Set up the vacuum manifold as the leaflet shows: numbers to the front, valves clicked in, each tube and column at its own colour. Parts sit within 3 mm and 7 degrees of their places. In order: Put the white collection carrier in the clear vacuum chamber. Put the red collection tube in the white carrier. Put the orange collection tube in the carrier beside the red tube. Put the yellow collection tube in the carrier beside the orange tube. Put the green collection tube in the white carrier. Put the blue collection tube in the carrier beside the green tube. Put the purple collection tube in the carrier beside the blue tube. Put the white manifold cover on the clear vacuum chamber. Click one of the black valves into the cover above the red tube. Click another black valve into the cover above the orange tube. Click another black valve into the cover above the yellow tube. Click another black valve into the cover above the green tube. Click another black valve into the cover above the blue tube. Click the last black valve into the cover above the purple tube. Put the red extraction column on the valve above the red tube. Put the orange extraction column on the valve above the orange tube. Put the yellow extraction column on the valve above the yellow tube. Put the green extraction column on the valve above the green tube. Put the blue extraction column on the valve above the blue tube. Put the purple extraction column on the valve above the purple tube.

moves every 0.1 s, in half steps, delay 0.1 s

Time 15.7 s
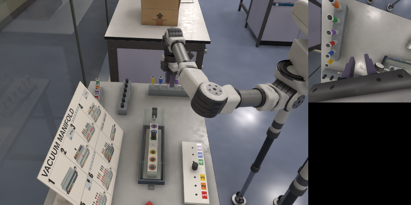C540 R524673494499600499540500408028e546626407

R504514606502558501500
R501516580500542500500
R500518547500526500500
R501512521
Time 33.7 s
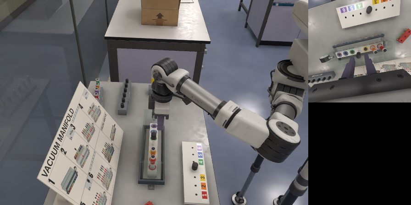C540 R511665418498600500497500400028e583625363

R503514619
R500514617500500500500
R497512618
R495512617
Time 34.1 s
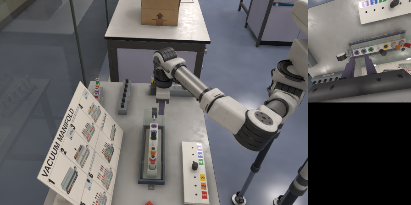C540 R513668442499600500497500400028e571623372

R493510618
R491512617
R488510618
R486510617500500500500
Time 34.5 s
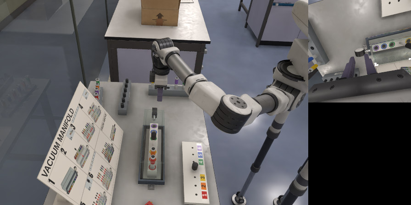C540 R511670465499600500497500400028e558622387

R486510617
R486510617
R484510618
R484512618
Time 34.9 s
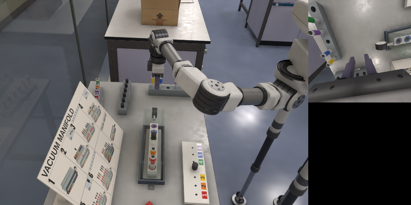C540 R509672489499600499497499400028e547622406

R483514615
R483516606
R486518578
R493518548
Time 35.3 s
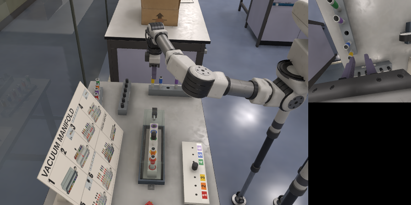C540 R506675512499600500497500400028e541624428

R496512521
hold
hold
hold
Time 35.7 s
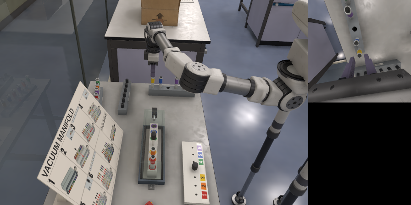C540 R505677518499600500497500400028e540625434

hold
R500518500
R502534501
R502546501
R500542500
